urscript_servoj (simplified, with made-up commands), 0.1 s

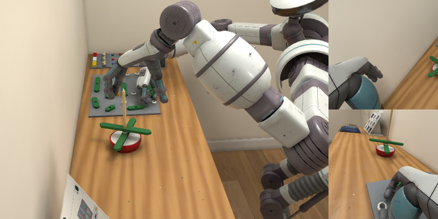R joints 110 39 -86 85 118 -63 -31, 732 -49 19, -36 10 -93, 27 96 0, 14, tips 24 34 133, 26 83 135, 9 54 92. L joints 54 90 17 98 90 -91 8, 575 643 422, 0 0 -100, -100 0 0, 119, tips 21 14 152, 30 -130 154, 6 -130 154. Torso joints 362. Base. Camera 276 1542 904, 21 -85 -49, -97 -25 1
right: servoj([1.9116, 0.6745, -1.5021, 1.4855, 2.0624, -1.1038, -0.5438])
right: rq_move(224)
right: set_thumb([0.024, 0.034, 0.133])
right: set_index([0.026, 0.083, 0.135])
right: set_middle([0.009, 0.054, 0.092])
left: servoj([0.9338, 1.5728, 0.3006, 1.7083, 1.5766, -1.5962, 0.1390])
left: rq_move(0)
left: set_thumb([0.021, 0.014, 0.152])
left: set_index([0.030, -0.130, 0.154])
left: set_middle([0.006, -0.130, 0.154])
set_torso([0.362])
set_base([0.000, 0.000, 0.0000])

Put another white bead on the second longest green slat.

right: servoj([1.9037, 0.6800, -1.5091, 1.4987, 2.0593, -1.0871, -0.5440])
right: rq_move(232)
right: set_thumb([0.024, 0.036, 0.133])
right: set_index([0.026, 0.079, 0.135])
left: servoj([0.9336, 1.5723, 0.3003, 1.7092, 1.5756, -1.5960, 0.1394])
set_base([0.000, 0.000, 0.0001])
